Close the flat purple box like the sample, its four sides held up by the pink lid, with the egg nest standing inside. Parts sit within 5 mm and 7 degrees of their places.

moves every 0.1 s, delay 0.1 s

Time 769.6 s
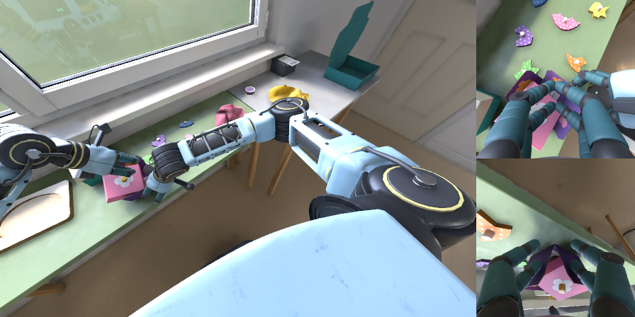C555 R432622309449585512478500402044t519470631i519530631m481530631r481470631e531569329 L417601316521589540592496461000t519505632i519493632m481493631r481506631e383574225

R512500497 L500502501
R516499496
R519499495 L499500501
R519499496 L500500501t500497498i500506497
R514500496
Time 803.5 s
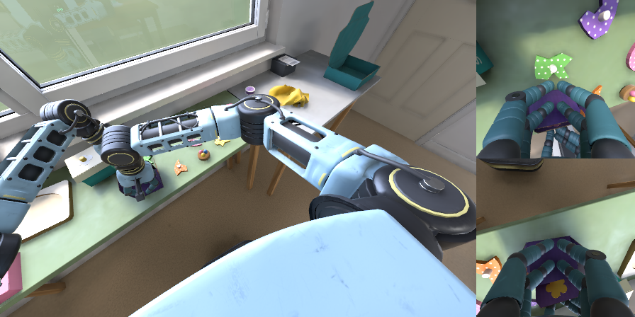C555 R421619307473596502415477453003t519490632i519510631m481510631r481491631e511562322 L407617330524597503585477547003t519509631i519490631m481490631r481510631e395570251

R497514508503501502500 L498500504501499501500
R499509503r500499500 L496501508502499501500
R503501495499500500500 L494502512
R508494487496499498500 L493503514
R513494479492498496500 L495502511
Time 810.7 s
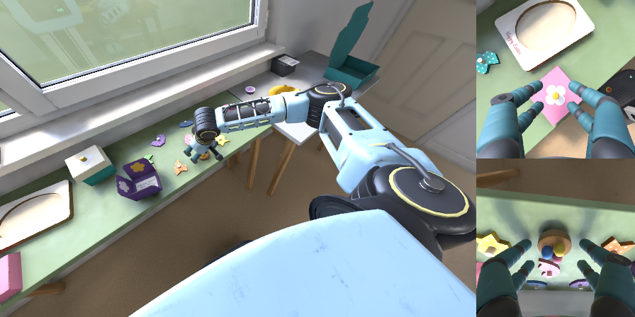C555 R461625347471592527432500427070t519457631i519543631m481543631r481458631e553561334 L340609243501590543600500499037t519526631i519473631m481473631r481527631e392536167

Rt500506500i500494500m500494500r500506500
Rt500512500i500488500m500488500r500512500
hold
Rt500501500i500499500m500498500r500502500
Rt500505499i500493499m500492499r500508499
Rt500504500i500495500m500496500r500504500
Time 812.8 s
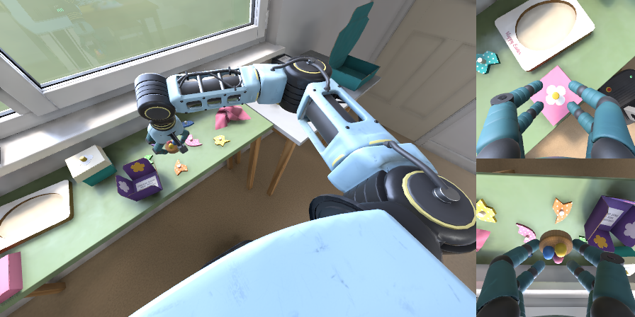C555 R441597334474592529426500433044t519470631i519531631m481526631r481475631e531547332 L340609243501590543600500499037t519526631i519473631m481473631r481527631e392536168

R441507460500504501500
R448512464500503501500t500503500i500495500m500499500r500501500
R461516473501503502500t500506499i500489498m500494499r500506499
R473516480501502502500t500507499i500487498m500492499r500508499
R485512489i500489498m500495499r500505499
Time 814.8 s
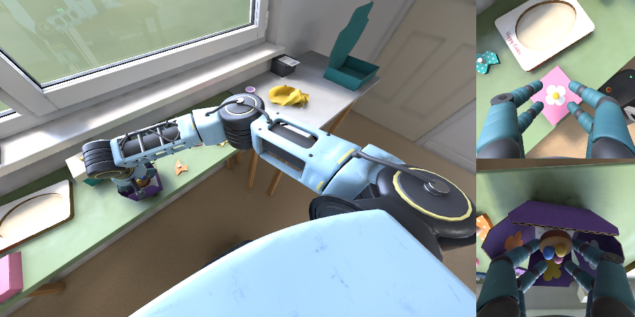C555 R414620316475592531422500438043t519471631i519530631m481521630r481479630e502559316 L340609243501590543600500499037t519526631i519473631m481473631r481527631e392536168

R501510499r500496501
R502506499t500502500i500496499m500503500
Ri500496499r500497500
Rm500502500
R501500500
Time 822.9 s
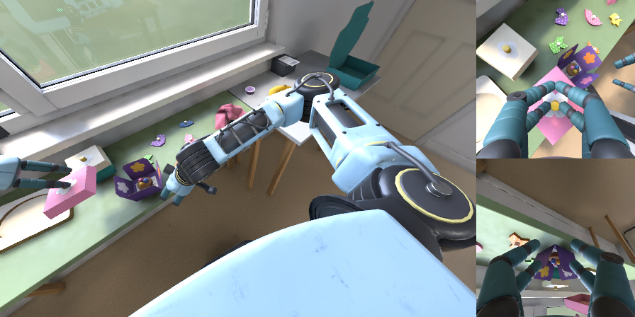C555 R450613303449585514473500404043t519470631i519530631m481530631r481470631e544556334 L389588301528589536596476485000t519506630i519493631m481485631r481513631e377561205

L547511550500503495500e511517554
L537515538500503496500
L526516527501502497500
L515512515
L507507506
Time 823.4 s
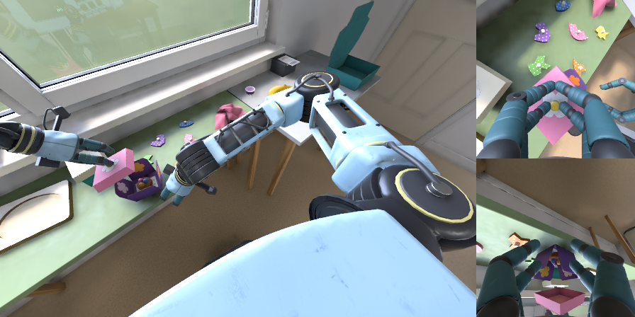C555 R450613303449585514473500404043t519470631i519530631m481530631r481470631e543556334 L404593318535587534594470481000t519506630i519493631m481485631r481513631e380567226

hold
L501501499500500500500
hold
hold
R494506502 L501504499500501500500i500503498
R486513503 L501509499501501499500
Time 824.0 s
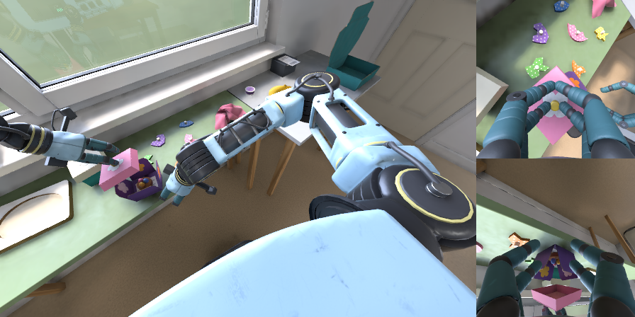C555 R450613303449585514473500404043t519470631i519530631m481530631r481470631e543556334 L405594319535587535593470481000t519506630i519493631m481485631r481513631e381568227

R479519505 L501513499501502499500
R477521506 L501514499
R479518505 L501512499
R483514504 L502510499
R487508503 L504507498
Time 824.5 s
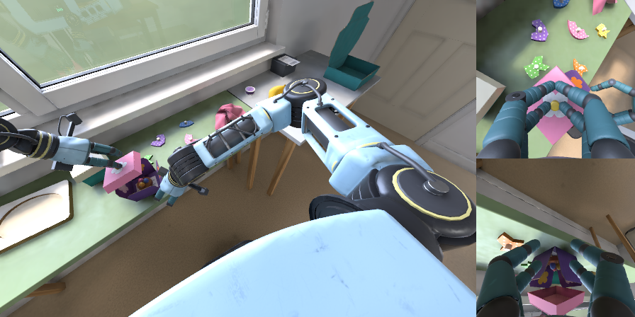C555 R443619305449585514473500404043t519470631i519530631m481530631r481470631e537559333 L406599319537586535593469479000t519505630i519492630m481485631r481513631e381570226

R490504503 L507503498
R491501503 L510501497
R491500503 L513499497
R491500503 L514499496500500501500
R490499502 L515499496
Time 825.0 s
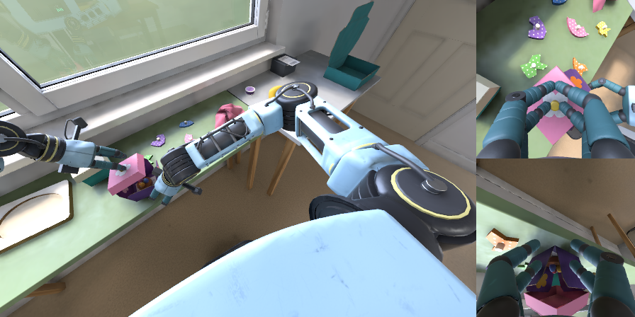C555 R438622307449585514473500404043t519470631i519530631m481530631r481470631e533561332 L408600318537586535593469479000t519505630i519492630m481485631r481513631e381571225

R490499502 L514500496
R490499503 L514500497
R492499503 L512500497
R493499502 L510499498500500501500
L508499498501500503500
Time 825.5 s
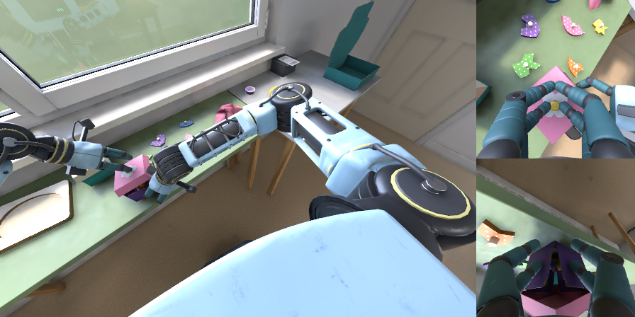C555 R433622308449585514473500404043t519470631i519530631m481530631r481470631e530561331 L413601317536587535593470479000t519505630i519492630m481485631r481513631e382571225

L507500498502500506500
L507501498503500510500
L508501498504500513500
L508501497504500515500
L509502497504500515500
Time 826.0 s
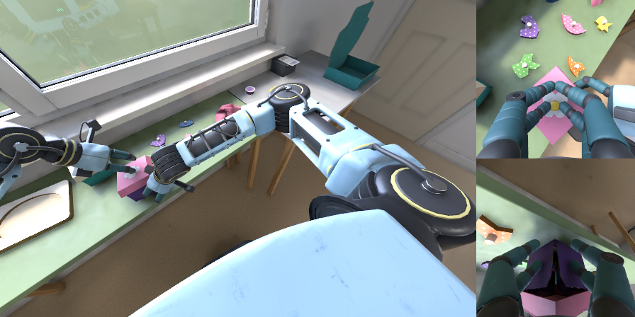C555 R432621308449585514473500404043t519470631i519530631m481530631r481470631e529561331 L415601317528589537595479478000t519505630i519492630m481485631r481513631e381571225

L508502497504500514500
L507502498503500512500
R503500499 L504502499
R507500498 L502502499501500504500
R512500497e508496503 L500501499
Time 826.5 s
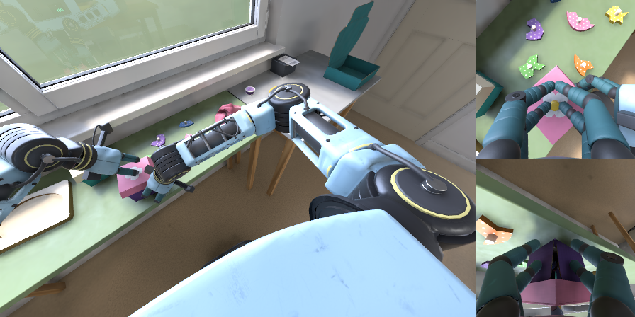C555 R432621308449585514473500404043t519470631i519530631m481530631r481470631e529561331 L418602316512590541597498478000t519505630i519492630m481485631r481513631e381570225

R516499495 L499501499
R518499495
R519499494 L499501500
R514500496
hold
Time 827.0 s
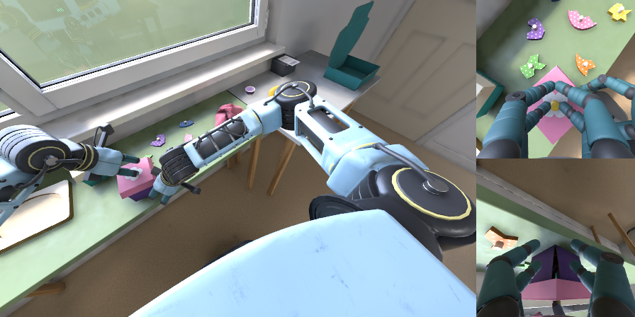C555 R438621307448584514473500404043t519470631i519530631m481530631r481470631e533560332 L417603316511590542597499478000t519505630i519492630m481485631r481513631e381570225

hold
hold
hold
R503498499 L501500499
R505497499 L501502500
R507495498 L501503500501500501500
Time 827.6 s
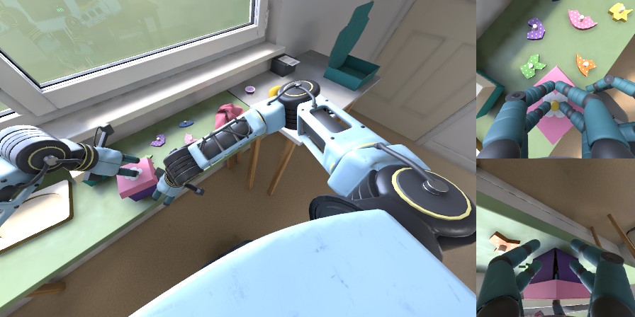C555 R440621306449585514473500404043t519470631i519530631m481530631r481470631e535560332 L417603316511590542597499478000t519505630i519492630m481485631r481513631e381570225

R509495497500499500500 L501505500
R510494497 L501505500
R511494497 L500505500
R510494497 L500504500
R509495498
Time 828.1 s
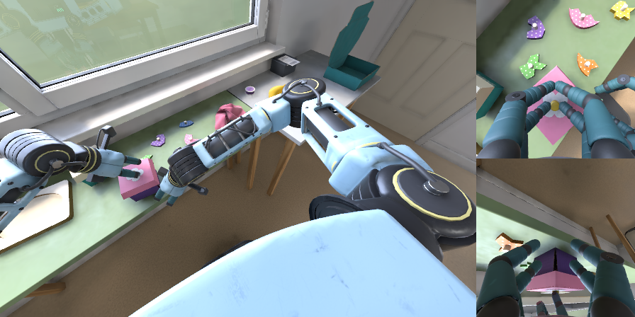C555 R443619305448585514474500404043t519470631i519530631m481530631r481470631e537559333 L417605316510590542597500478000t519505630i519492630m481485631r481513631e381571225

R508496498 L501502499
R507497498
L501500499
L501499499
hold
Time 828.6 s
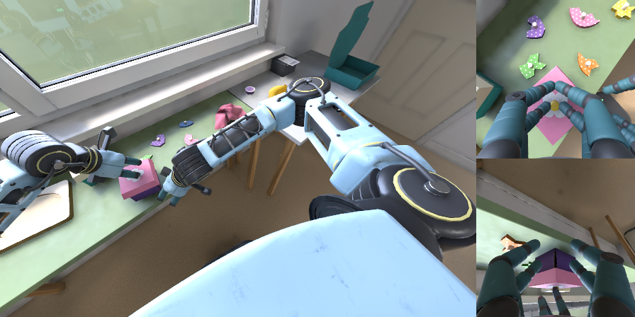C555 R446618305448585514474500404043t519470631i519530631m481530631r481470631e540558334 L417606316510590542597500478000t519505630i519492630m481485631r481513631e381571224

R501499500
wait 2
L501499500t500500499i500502500m500504499r500496499
Lt500507500i500495500m500500499r500501499
Lt500515501i500487501m500495500r500507500
Lt500516501i500485501m500493500r500509500
Lm500493500
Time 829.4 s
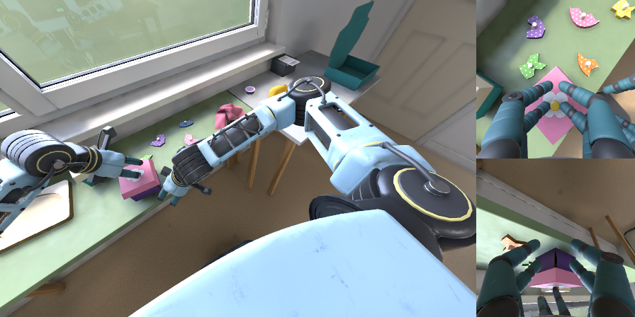C555 R446618305449585514474500404043t519470631i519530631m481530631r481470631e540558334 L417606316510590542597500478013t519515631i519486631m481483631r481516631e381571225

Lm500496500
L501499499i500498500
hold
R505498498 L500493498t500499500i500501500
R511495496 L500484497
R519491494 L494474492
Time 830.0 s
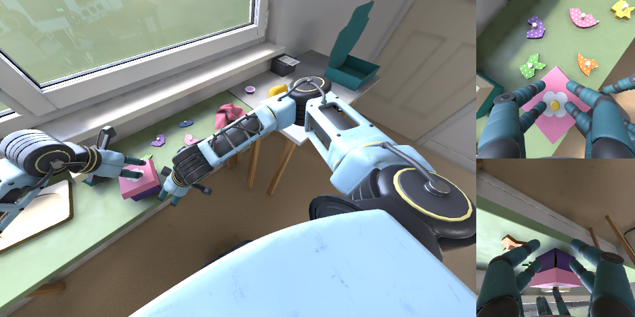C555 R446618305449585514474499404043t519470631i519530631m481530631r481470631e540558333 L417605316510590542597500478029t519523631i519478631m481478631r481522631e381571224

R524488493 L485469484
R526487493 L473469474
R523488493 L461473466
R518491494 L455478461
L452481460
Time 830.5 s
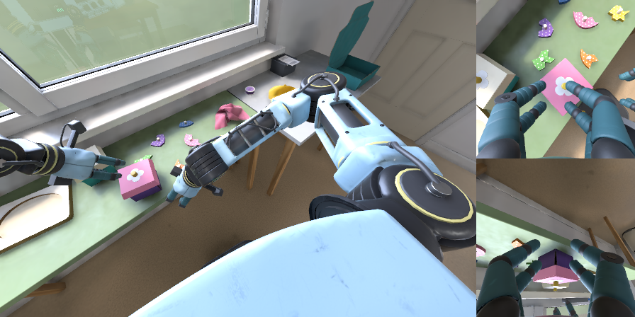C555 R455613302448584514474500404043t519470631i519530631m481530631r481470631e547556334 L407594308510590543597500478027t519522631i519478631m481478631r481522631e378566217

L457483464
L465486470
L477490480
L488494489
hold
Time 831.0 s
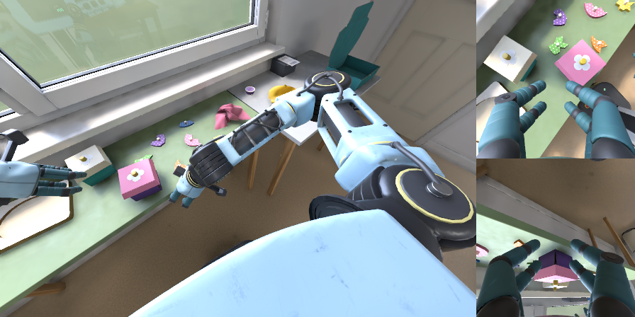C555 R457613302449585514474500404043t519470631i519530631m481530631r481470631e549555335 L393588296510590543597500478027t519522631i519478631m481478631r481522631e377558200

L499499498
hold
hold
hold
hold
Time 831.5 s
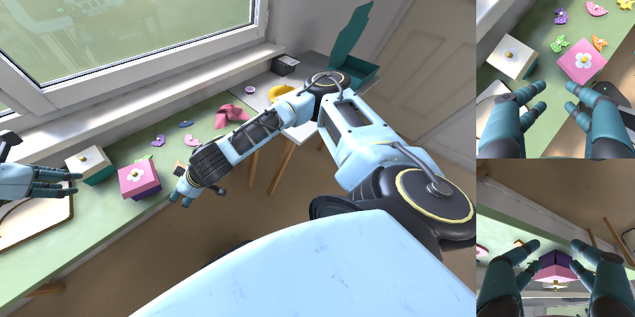C555 R457613302449585514474500404043t519470631i519530631m481530631r481470631e549555334 L392588296510590542597500478027t519522631i519478631m481478631r481522631e377558199

hold
hold
hold
hold
hold
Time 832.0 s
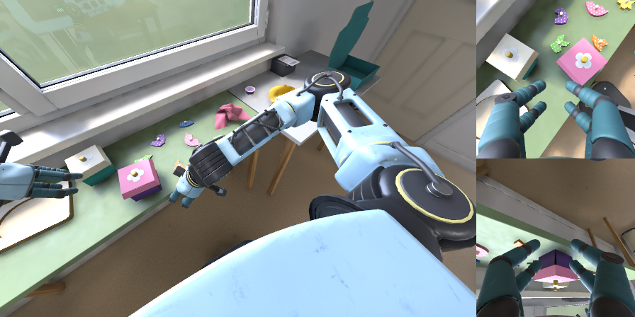C555 R457613302449585514474500404043t519470631i519530631m481530631r481470631e549555334 L392588296510590542597500478027t519522631i519478631m481478631r481522631e377558199

done
